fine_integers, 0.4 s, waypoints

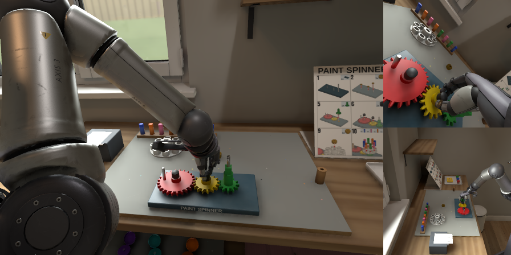R 312 -405 74, 0 0 -100, 80 -60 0, 15, tips 13 24 105, 20 51 105, 5 52 105, -8 34 54. Base. Camera -146 -245 435, 87 -25 -43, -30 -95 -6
31219,-40500,7430,28111,13982,-2,1460,1270,2397,10484,1966,5075,10535,508,5159,10544,-827,3396,5360,0,0,0

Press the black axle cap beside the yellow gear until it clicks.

31248,-40506,7770,28112,13976,3,0,1287,2796,10405,1980,5006,10532,503,5023,10524,-829,3395,5402,-1,-2,0
